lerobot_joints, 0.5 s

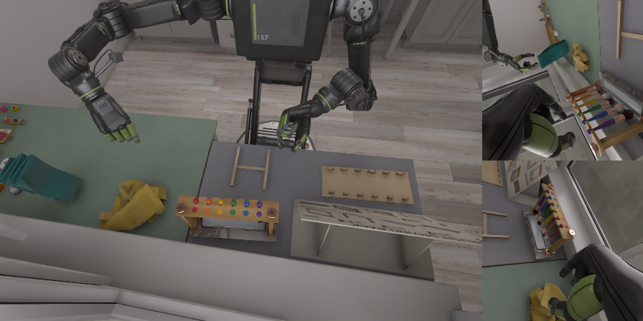R joints 71 74 -57 93 107 -74 -36, 474 -370 293, 0 0 -100, 62 78 1, 22, tips 15 21 124, 15 72 125, 7 44 74, -10 40 66, -21 39 60. L joints 9 17 -13 140 44 -73 -85, 425 74 258, 89 -14 -43, 16 99 3, 11, tips 15 -29 124, 15 -66 126, 7 -43 74, -10 -40 66, -22 -40 59. Torso joints 430. Base. Camera 819 71 871, -46 -17 -87, -20 98 -8
{"right_j1.pos": 71.3, "right_j2.pos": 74.3, "right_j3.pos": -57.4, "right_j4.pos": 92.6, "right_j5.pos": 106.7, "right_j6.pos": -73.8, "right_j7.pos": -35.5, "right_grip.pos": 23, "right_thumb_x.pos": 15.1, "right_thumb_y.pos": 21.1, "right_thumb_z.pos": 124.0, "right_index_x.pos": 15.3, "right_index_y.pos": 72.1, "right_index_z.pos": 125.3, "right_middle_x.pos": 6.5, "right_middle_y.pos": 43.6, "right_middle_z.pos": 74.0, "right_ring_x.pos": -10.1, "right_ring_y.pos": 40.2, "right_ring_z.pos": 65.8, "right_little_x.pos": -21.2, "right_little_y.pos": 39.2, "right_little_z.pos": 59.5, "left_j1.pos": 8.9, "left_j2.pos": 17.1, "left_j3.pos": -12.5, "left_j4.pos": 140.0, "left_j5.pos": 43.9, "left_j6.pos": -73.1, "left_j7.pos": -84.6, "left_grip.pos": 11, "left_thumb_x.pos": 15.4, "left_thumb_y.pos": -28.7, "left_thumb_z.pos": 124.1, "left_index_x.pos": 14.9, "left_index_y.pos": -65.9, "left_index_z.pos": 125.6, "left_middle_x.pos": 6.6, "left_middle_y.pos": -43.5, "left_middle_z.pos": 74.1, "left_ring_x.pos": -10.0, "left_ring_y.pos": -40.1, "left_ring_z.pos": 65.8, "left_little_x.pos": -21.6, "left_little_y.pos": -39.5, "left_little_z.pos": 59.2, "t1.pos": 430.2, "forward.pos": 0.0, "left.pos": 0.0, "turn_left.pos": 0.0}

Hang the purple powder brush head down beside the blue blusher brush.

{"done": true}
